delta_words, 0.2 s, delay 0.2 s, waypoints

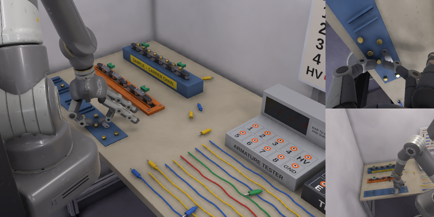R -230 739 1044, 7 100 1, 99 -7 12, 12, tips 0 -19 158, 30 125 157, 0 16 160, -30 125 157. Camera 1557, -1 55 84, 100 3 0

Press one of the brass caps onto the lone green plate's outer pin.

R down 4 tipaway 0 close 12t500506499i500500500m500492500r500500501
